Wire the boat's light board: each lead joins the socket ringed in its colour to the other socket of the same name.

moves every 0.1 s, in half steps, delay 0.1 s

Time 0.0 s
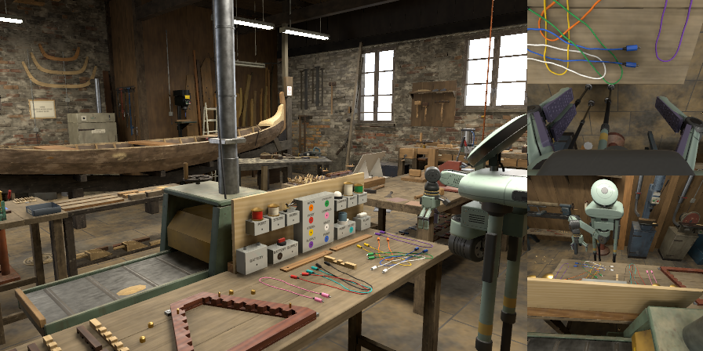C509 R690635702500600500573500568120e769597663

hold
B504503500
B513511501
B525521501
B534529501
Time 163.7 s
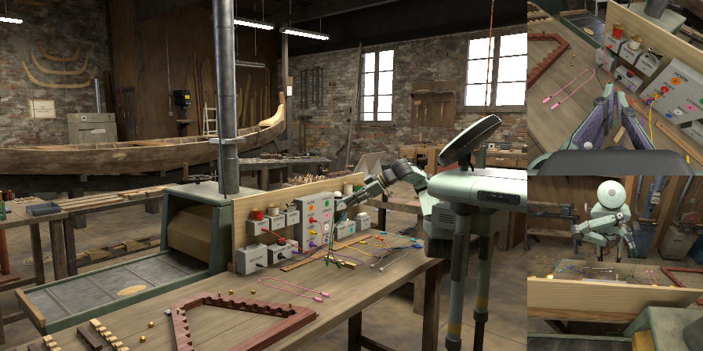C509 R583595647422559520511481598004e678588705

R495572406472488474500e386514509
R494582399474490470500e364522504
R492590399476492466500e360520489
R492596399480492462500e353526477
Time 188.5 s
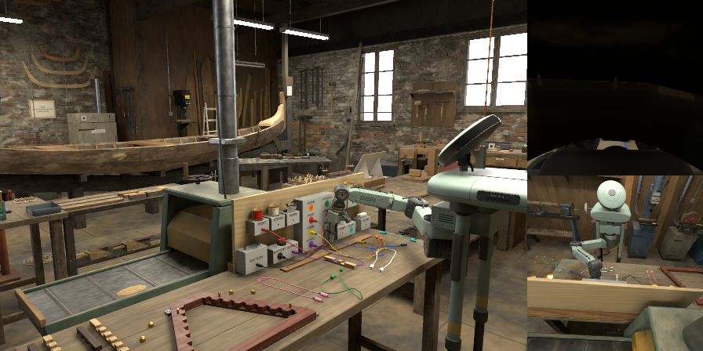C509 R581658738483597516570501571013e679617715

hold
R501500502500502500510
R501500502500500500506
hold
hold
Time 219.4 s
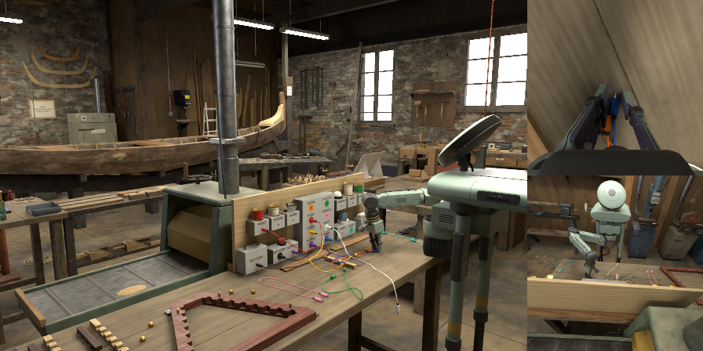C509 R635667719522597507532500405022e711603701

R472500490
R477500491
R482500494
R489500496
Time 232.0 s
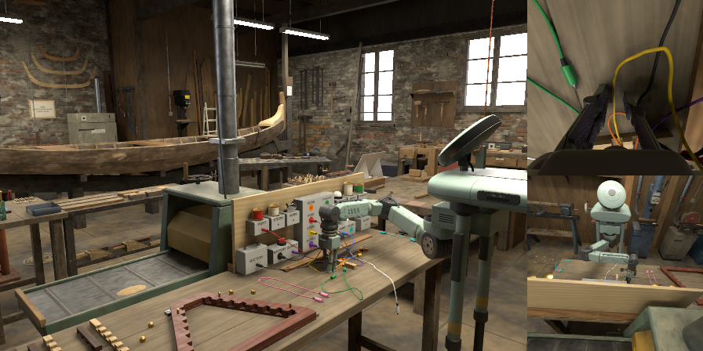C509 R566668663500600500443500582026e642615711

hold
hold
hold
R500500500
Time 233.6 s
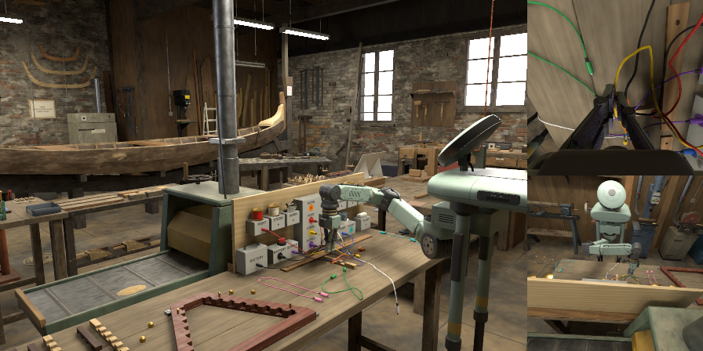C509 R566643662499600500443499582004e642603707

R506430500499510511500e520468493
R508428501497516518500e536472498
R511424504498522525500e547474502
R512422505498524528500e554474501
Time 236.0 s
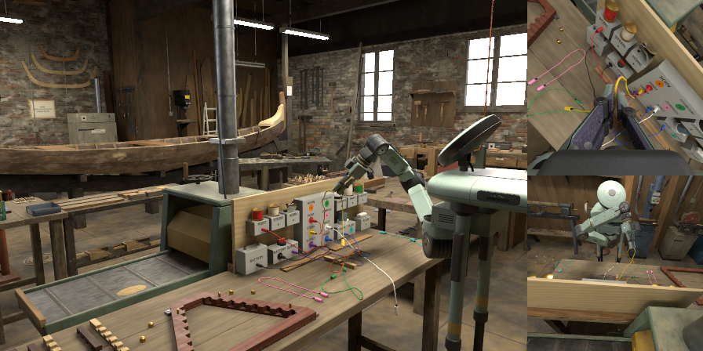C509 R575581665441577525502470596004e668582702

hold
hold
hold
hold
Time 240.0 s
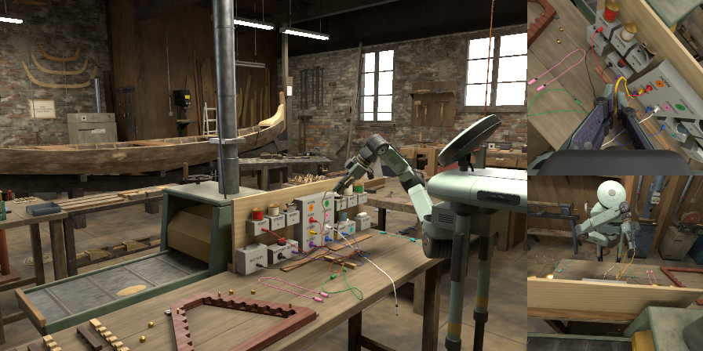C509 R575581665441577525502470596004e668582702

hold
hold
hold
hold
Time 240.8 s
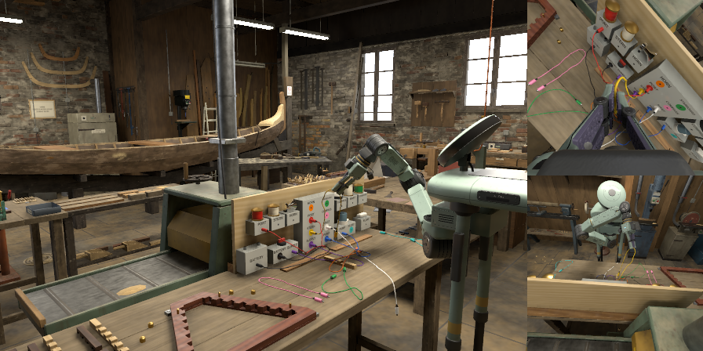C509 R574582664442577525502471596004e667581701

R475512487493506498500
R470514484492508497500e459498496
R462518480488510495500e441508499
R455522478485512495500e441504493
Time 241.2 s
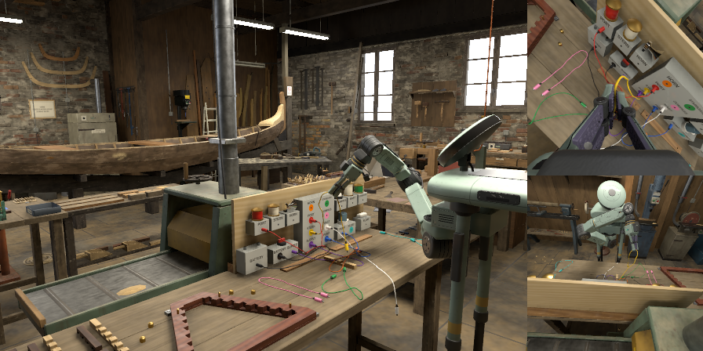C509 R570584662444579524506475597004e662580700

R448524474483514496500e438502490
R445526471483514496500e426512490
R443528468482514494500e427516489
R441530469480514496500
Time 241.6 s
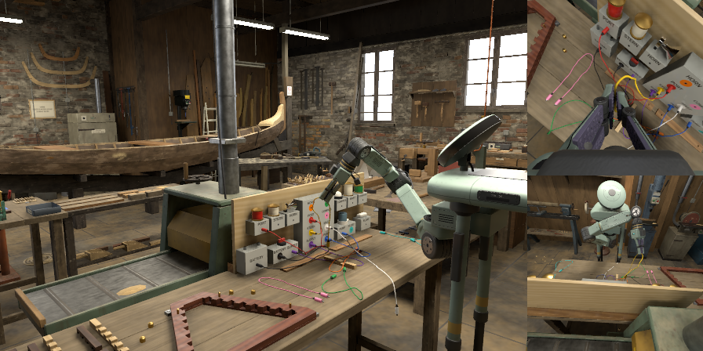C509 R558590656450585519516488598004e644583698

R447524472482512497500
R452520475485512497500e447516488
R459518480487510498500e444526490
R466518482489508499500e455526494
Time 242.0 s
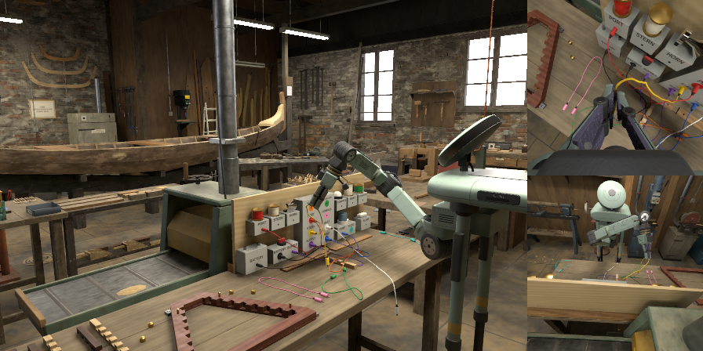C509 R548594651454588513524498597004e635584695

R474518485490508498500e473514494
R484518490493508498500
R500522494495508497500
R517528498496510495500
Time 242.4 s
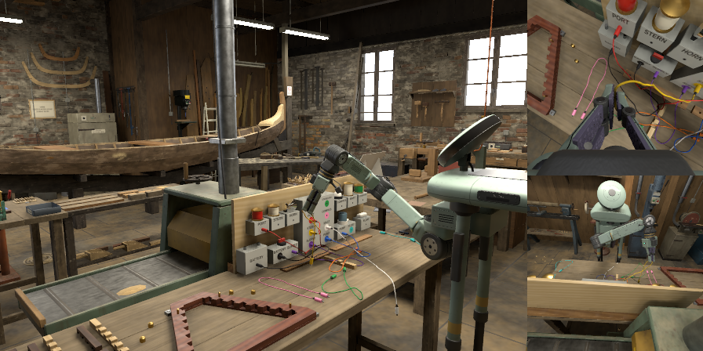C509 R542598648457590509530505595003e628588694

R535536504496512493500
R549544508498516491500
R564554513496520490500
R580564516495522485500e546516532
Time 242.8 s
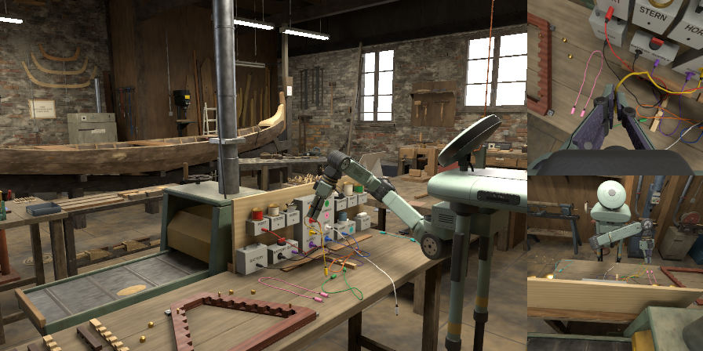C509 R548606648461592511539506592004e631590697

R594574517494526484500e564508532
R604582516493528482500e573510532
R608588518491530481500e573524535
R611594521489534481500e573538535
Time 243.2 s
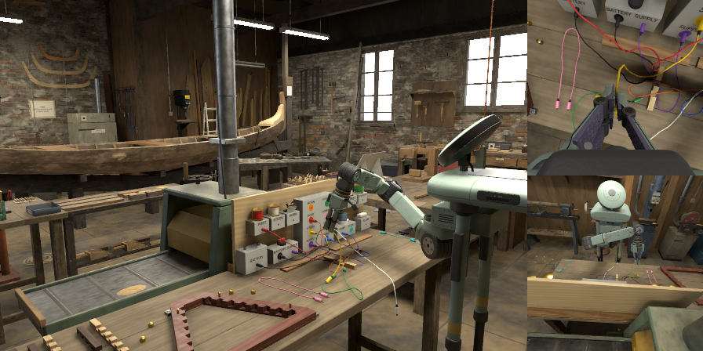C509 R567621651472595514555504583004e644593704

R604594519489534481500e572540531
R598596516487534482500
R579594511487534482500
R563596509487534485500
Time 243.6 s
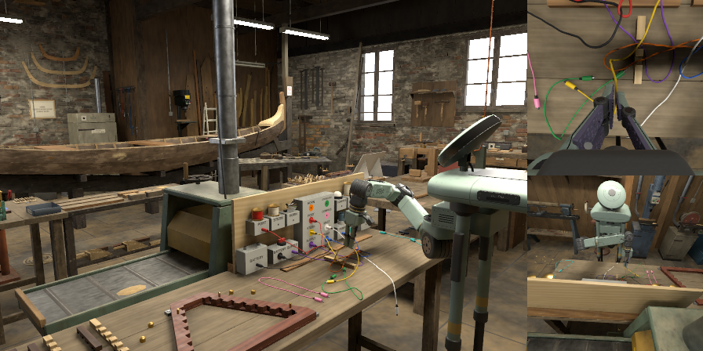C509 R589641655487599511574502567004e659602711

R541584504487530488500
R527572503488526489500
R511550501491518492500
R503530500495512497500
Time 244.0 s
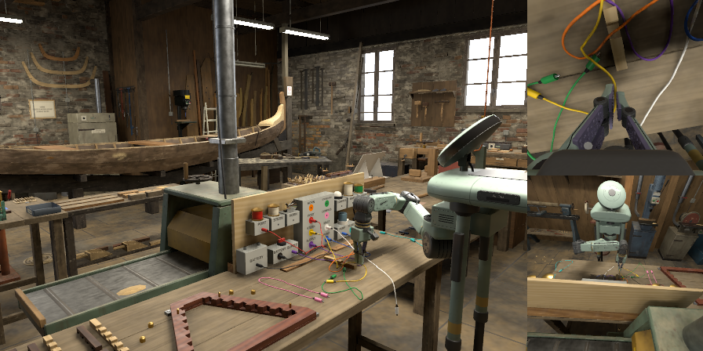C509 R599661657499600502588500547004e668612714

R500514500499506498500
hold
hold
hold
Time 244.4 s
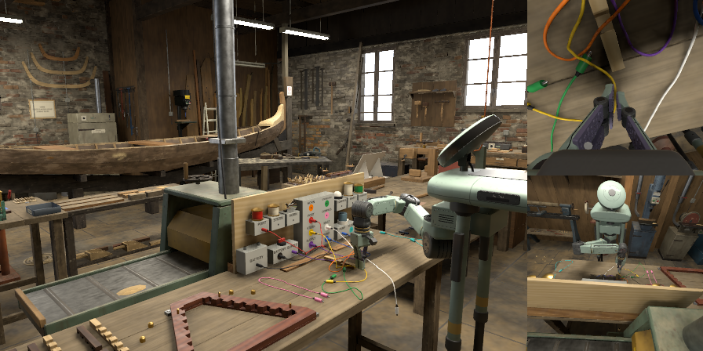C509 R599663657501600501590499544004e667613714

hold
R500500500500500500518
hold
hold
hold
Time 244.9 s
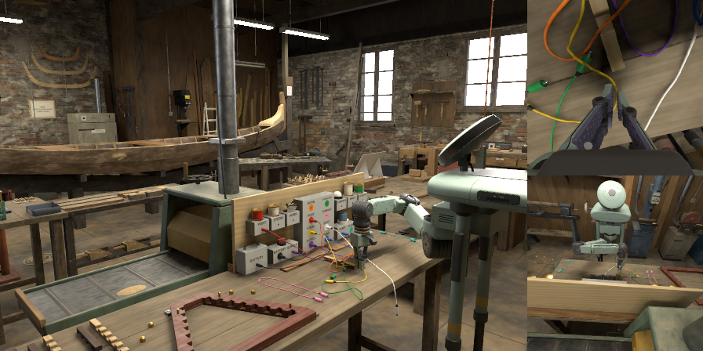C509 R599663657500600501590499544012e667613714

hold
hold
R500490500500500500523e503488497
R500472500
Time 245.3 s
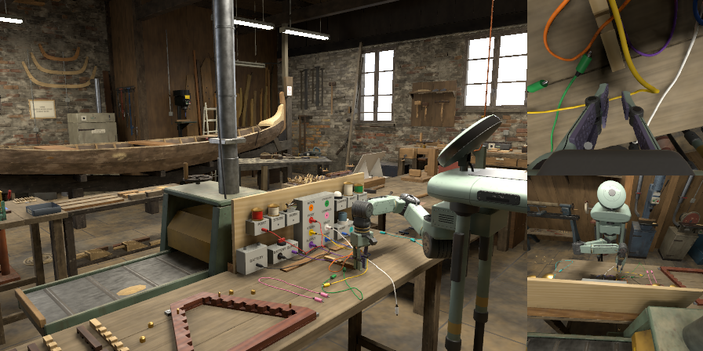C509 R599663657501600501590499544022e668612714

R498446501
R500422500
R500408500
R499410498
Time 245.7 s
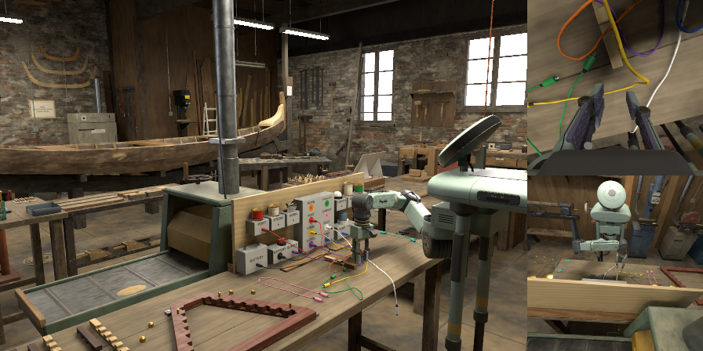C509 R599653657500600501590499544041e668608713

R486434491500494500500
R470470478503484500500
R450502464505468503500
R430518450509450508500e408494485
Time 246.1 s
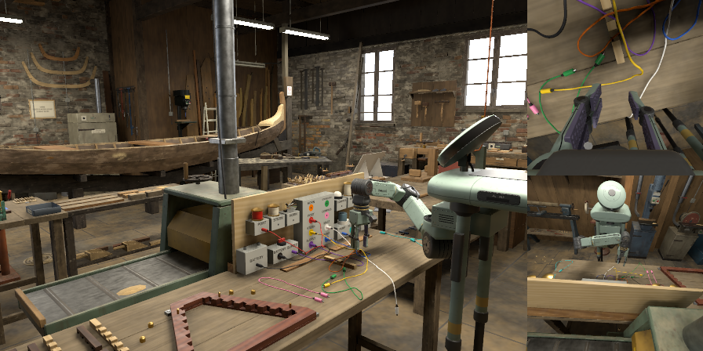C509 R597639655500600502588500548045e663601711

R417524437512438511500e394498478
R410526433512430514500e391506472
R411532434510424515500e402524476
R419540440507426518500e422536480
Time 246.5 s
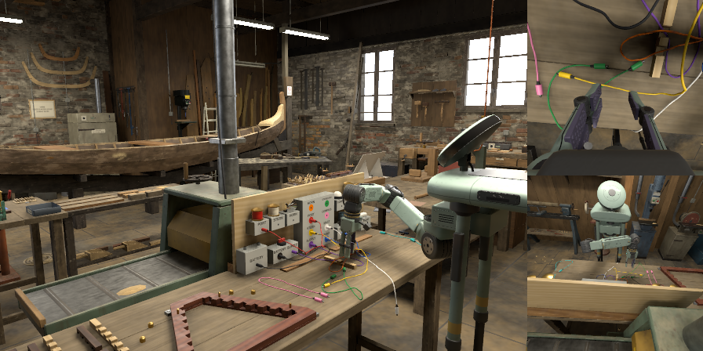C509 R580644642492599507560499580045e642601706

R437546452505436515500e444540488
R460550469502452511500e473540499
R477546483501466510500
R492532494500482506500
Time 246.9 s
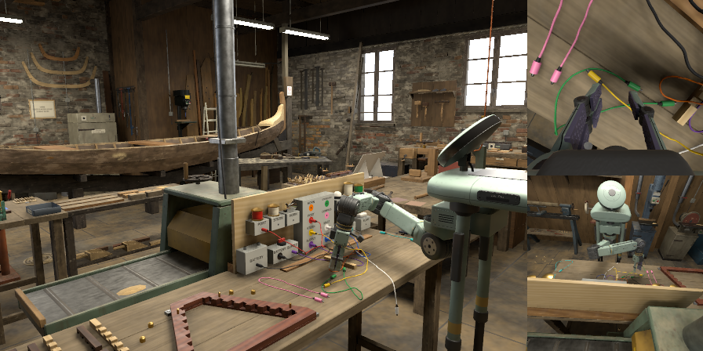C509 R567653632480598505519499598045e629608703

R499516498500494503500
hold
hold
hold
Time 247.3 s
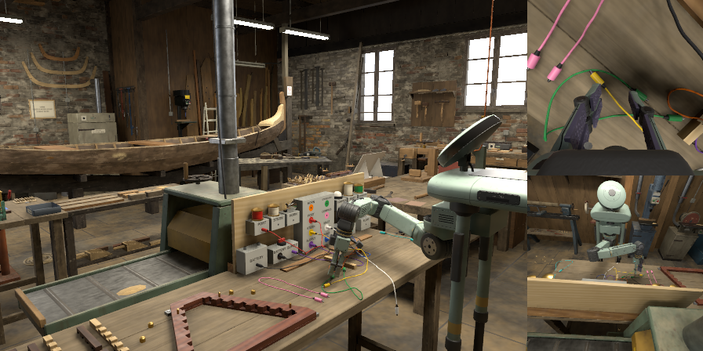C509 R566657632477597503511499599045e629611704

hold
hold
R497500497500492500500
R492500491500480500500
R484500485500460500500
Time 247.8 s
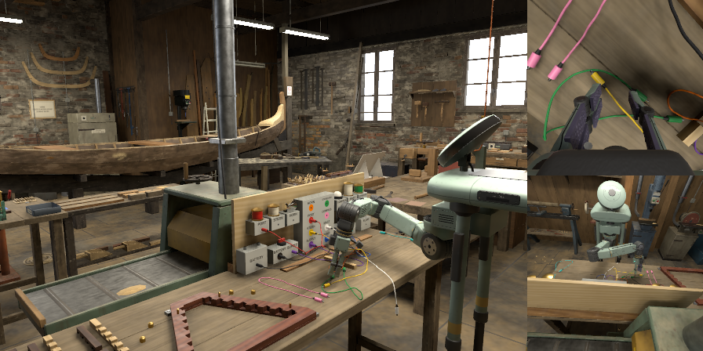C509 R565657631476597502505499600045e628612704

R479500479500444500500
R480500477499432498500e486528499
R484500479499430498500e489526499
R491500487500442500500
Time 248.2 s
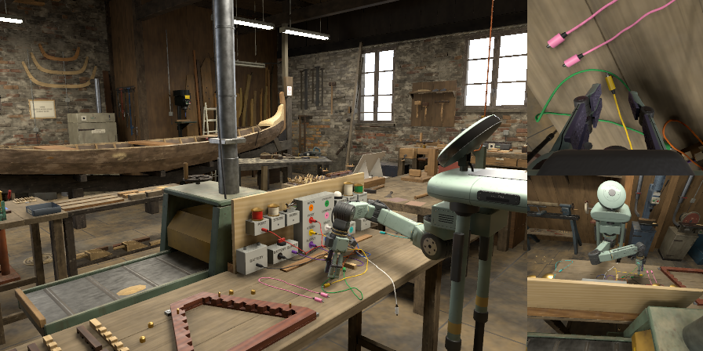C509 R561657627478597492465500594045e626617704

R495500494500458500500
R499500498500474500500
hold
hold
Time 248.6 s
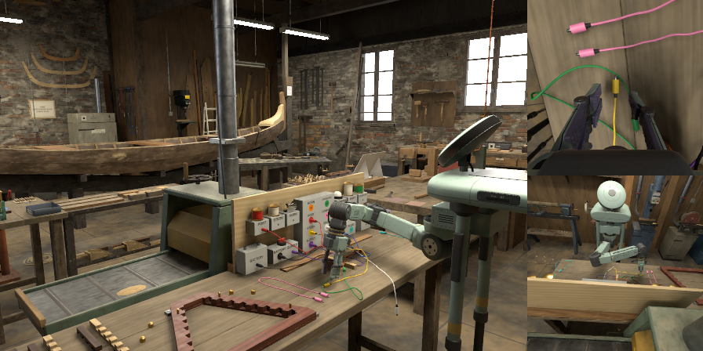C509 R560657625481597486441500581045e624621704

hold
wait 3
R500516500500500500479
R498530501
R498540501498502501500
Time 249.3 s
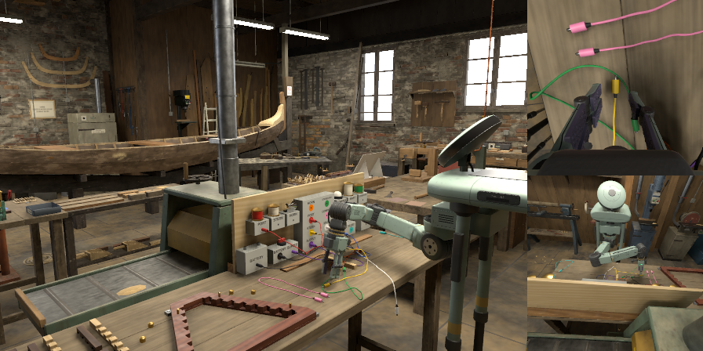C509 R560659625481597487441500581040e624623704

R500542500
R502532499
R500518500
R498508501
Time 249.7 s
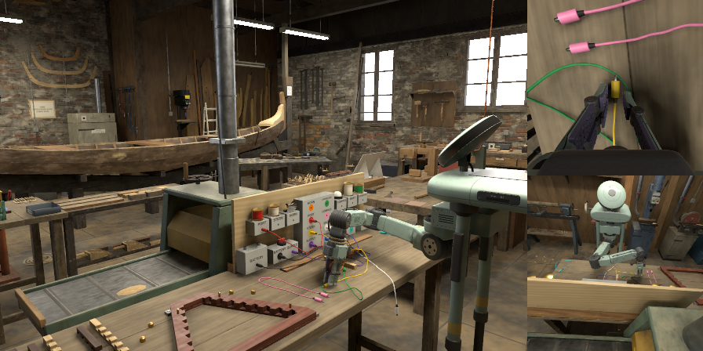C509 R560667626481597486442500581024e625627705

hold
hold
R500504500500500500484
hold
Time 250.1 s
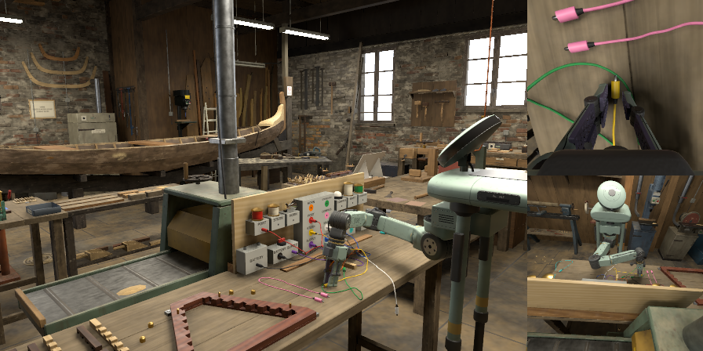C509 R560667625481597486442501581023e625627705

hold
hold
hold
R498502501503500500500
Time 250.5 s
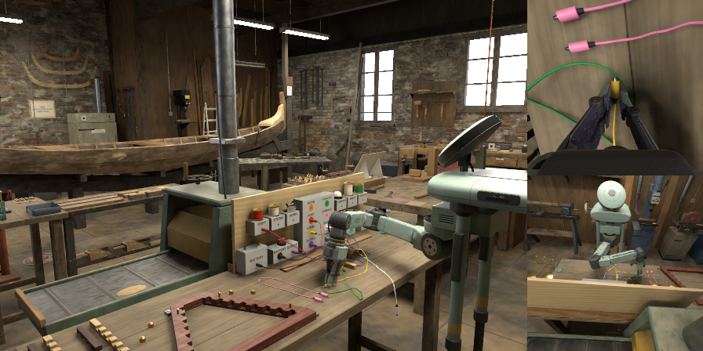C509 R560667625481597485442501581013e625628705

hold
hold
R498484501e501488502
R498464504e503472500
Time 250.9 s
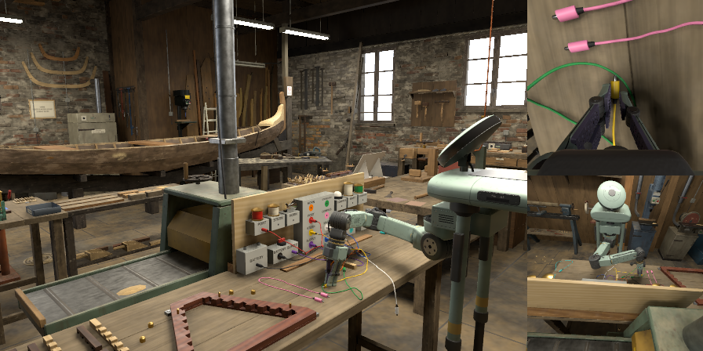C509 R560667625481597486442500581013e625627705

R494440508500504500500
R488426516500510500500
R472428532500524500500
R458436549500540500500
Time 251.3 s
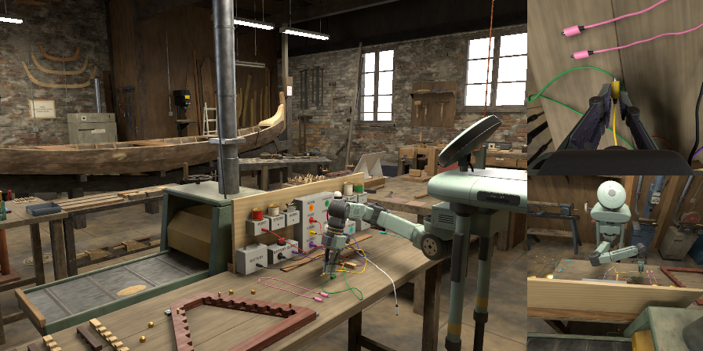C509 R557652629480597488449500586013e625618704

R447442561500556500500e505450493
R441438572501570502500e504442489
R439436576501576502500e498440483
R439438576501578502500e493442477
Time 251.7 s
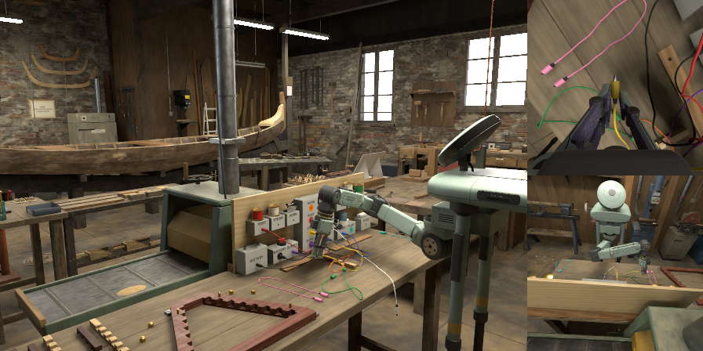C509 R547641642477597497487500599013e625610702

R438438575501576502500e485444471
R438438575501576502500e479448463
R436442576501574502500e472452458
R438450575503570503500e466460455
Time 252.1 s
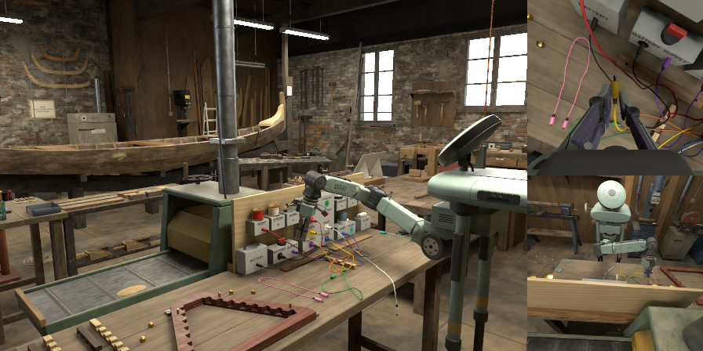C509 R534628658479597509541500591013e622599696

R444462567503558503500e463472458
R455478552503540503500e468486467
R469490535503524500500e479492476
R485498516
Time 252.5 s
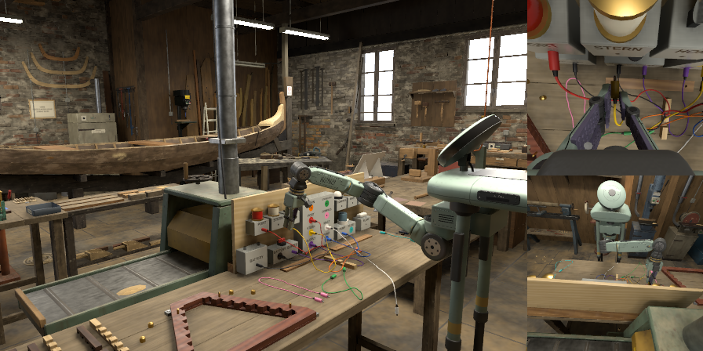C509 R523621671484597517573500569013e614592686

R494500505
hold
hold
hold
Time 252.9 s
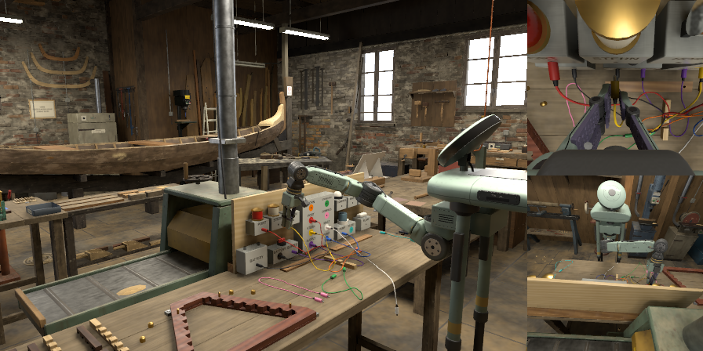C509 R522621672484597518573499568013e614592686

hold
R497502503
R492502507498500501500
R488502513
R486500517
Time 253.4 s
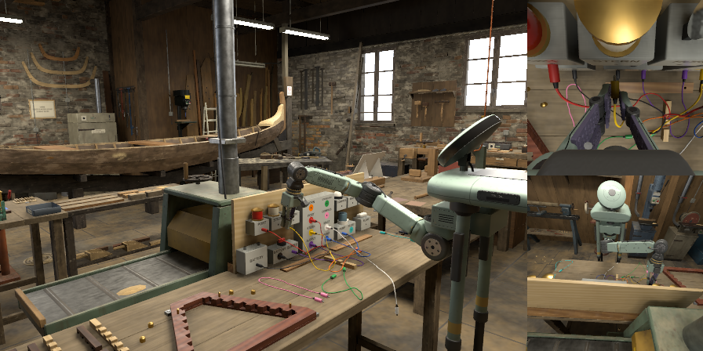C509 R521621673483597518573500569013e613593685

R488500516
R489500512
R489500512
R489502512
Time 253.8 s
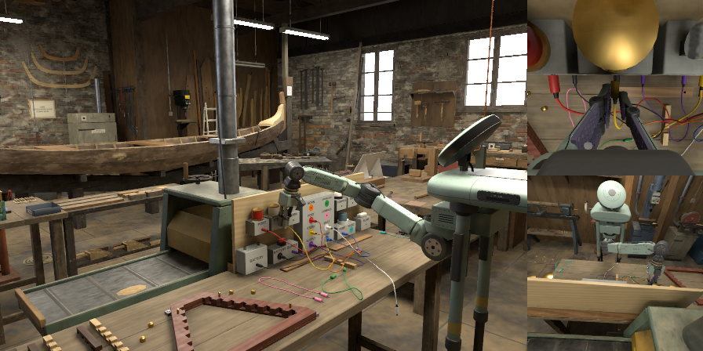C509 R519621676483597517573500569013e612594685

R490502516503500503500
R489504520505500506500
R487504522505502506500
R489504520
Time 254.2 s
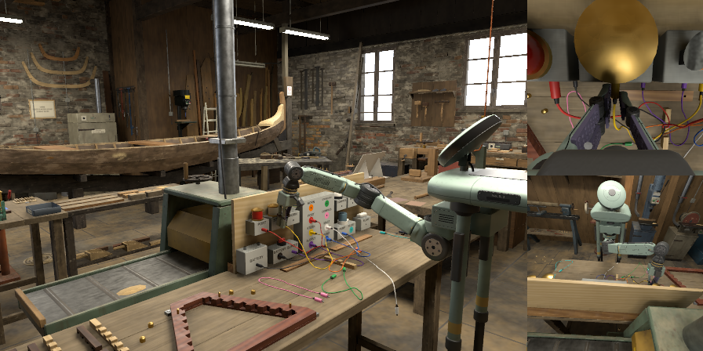C509 R517621677482597518572501569013e611594684

hold
hold
R495504510501502502500
R500502503499502498500
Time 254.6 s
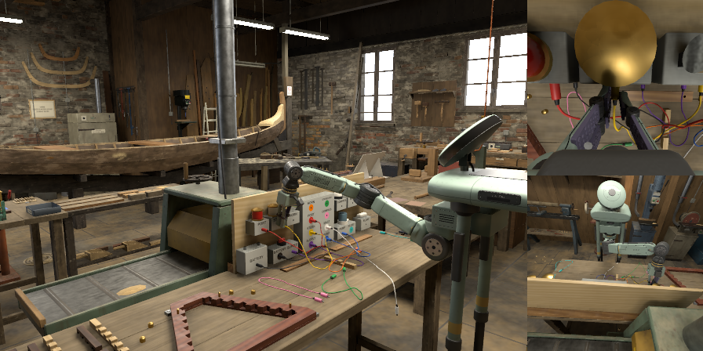C509 R517621678482597518572501569013e610594684

R500502500
hold
hold
R501502502499500498510
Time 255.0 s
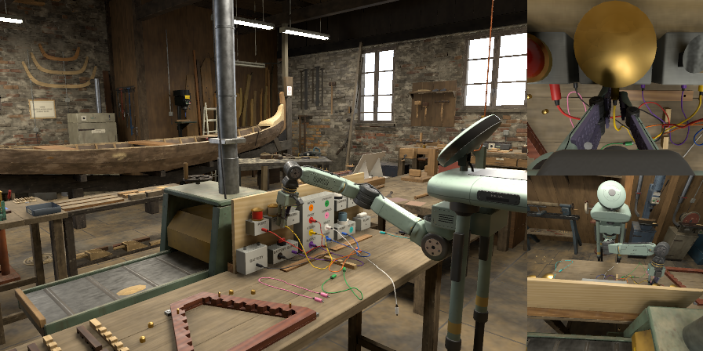C509 R517621678482597518573501569013e610594684

R501502502499500498506
hold
hold
R502490499500500500526
